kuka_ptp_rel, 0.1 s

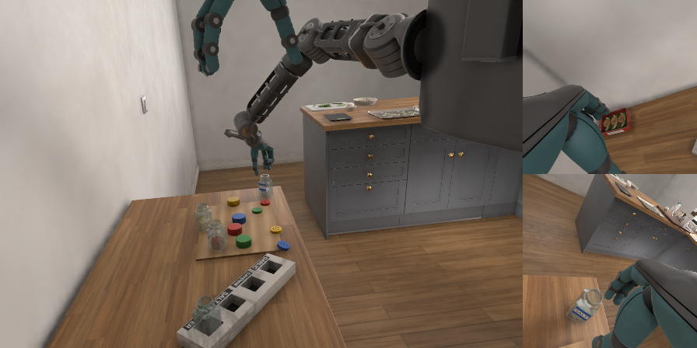R joints 46 101 -101 75 -100 62 -46, 105 -818 136, 0 1 -100, -85 -52 -1, 54, tips 15 12 124, 24 81 126, 6 81 125, -10 40 66. L joints 111 14 -78 102 77 -101 85, 454 -59 573, 0 0 -100, -100 0 0, 96, tips 15 12 123, 21 -106 124, 4 -106 125, -13 -107 122. Torso joints 571. Base. Camera 639 349 591, -39 -85 -35, -90 43 -6

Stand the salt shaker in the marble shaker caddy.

R: PTP_REL {A1 -0.69, A2 -1.31, A3 -1.40, A4 -3.26, A5 1.96, A6 -2.34, A7 -2.34}
